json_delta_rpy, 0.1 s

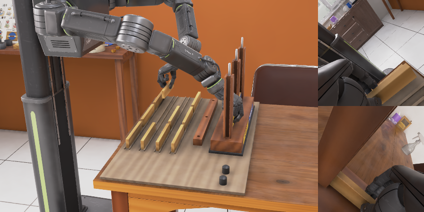R 638 -64 852, 0 -1 -100, 100 -1 0, 6, tips 12 29 104, 19 47 105, 6 48 105, -8 36 47, -18 35 42. L 336 195 858, 0 0 -100, 100 3 0, 6, tips 13 -28 104, 20 -47 106, 5 -47 105, -8 -35 48, -18 -34 43. Base. Camera 828 -1475 1479, -28 88 -38, 96 29 -3

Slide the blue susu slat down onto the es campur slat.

{"right": {"position": {"x": 0.1, "y": 0.0, "z": 0.4}, "grip": 0.06, "thumb": {"thumb_x": -0.5, "thumb_y": -5.2, "thumb_z": 1.5}, "index": {"index_x": 0.5, "index_y": 2.5, "index_z": 1.0}, "middle": {"middle_x": 0.4, "middle_y": 2.5, "middle_z": 1.0}}, "left": {"position": {"x": 1.0, "y": 0.0, "z": 4.2}, "rotation": {"roll": 0.0, "pitch": -0.5, "yaw": 3.3}, "grip": 0.00}}
